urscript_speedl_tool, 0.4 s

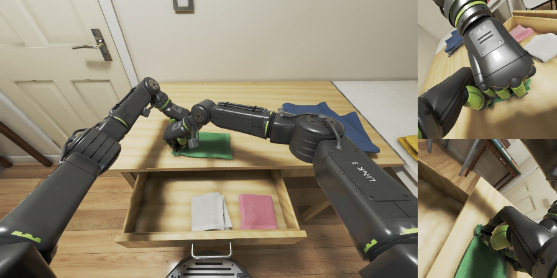R -126 528 413, -4 100 8, -99 -5 10, 0, tips 14 33 124, 22 46 124, 6 47 125, -13 47 122, -28 49 109. L -105 527 486, 3 100 -8, -99 3 10, 0, tips 16 -34 124, 21 -50 126, 2 -48 125, -13 -47 122, -28 -49 109. Base. Head 0 49. Camera 1347, 0 75 66, 100 0 0

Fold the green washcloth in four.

speedl(in_tool([-0.006, -0.007, -0.065, 0.00, 0.00, 0.00]), a=5) # right
rq_move(255) # right
set_thumb([0.000, 0.000, 0.000]) # right
set_index([0.000, 0.000, 0.000]) # right
set_middle([0.000, 0.000, 0.000]) # right
set_ring([0.000, 0.000, 0.000]) # right
set_little([0.000, 0.000, 0.000]) # right
speedl(in_tool([0.004, -0.013, -0.066, 0.00, 0.00, 0.00]), a=5) # left
rq_move(255) # left
set_thumb([0.000, 0.000, 0.000]) # left
set_index([0.000, 0.000, 0.000]) # left
set_middle([0.000, 0.000, 0.000]) # left
set_ring([0.000, 0.000, 0.000]) # left
set_little([0.000, 0.000, 0.000]) # left
set_base([0.000, 0.000, 0.000])
set_head([0.00, 0.00])
